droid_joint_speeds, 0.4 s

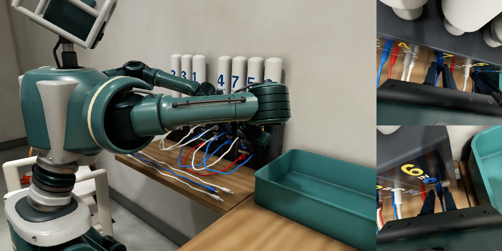R joints 103 55 -121 101 -116 39 -115, 586 -272 878, 61 13 -78, -1 -98 -17, 22. L joints 100 -9 -108 65 -107 64 -97, 587 -123 926, 57 -8 -82, -1 -100 9, 16. Torso joints 335. Base. Camera -291 -739 1273, 69 66 -29, 69 -73 -1

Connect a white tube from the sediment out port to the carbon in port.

[0.05, 0.06, 0.01, 0.08, 0.01, 0.05, -0.01, 0.80, 0.05, 0.02, 0.01, 0.09, 0.00, 0.04, 0.07, 0.75, 0.000, 0.000, 0.000, 0.000]
